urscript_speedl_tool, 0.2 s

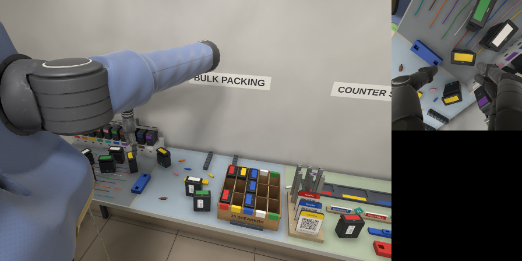R -342 756 1107, -1 100 -1, -39 1 92, 85, tips 0 -55 177, 15 53 178, -15 53 178. Base. Camera 923, -1 51 86, 100 1 0

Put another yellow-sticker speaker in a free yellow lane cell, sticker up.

speedl(in_tool([0.054, 0.078, 0.004, -0.01, 0.00, 0.17]), a=5)
rq_move(112)
set_thumb([0.000, 0.000, 0.000])
set_index([0.000, 0.000, 0.000])
set_middle([0.000, 0.000, 0.000])
set_base([0.000, 0.000, 0.00])
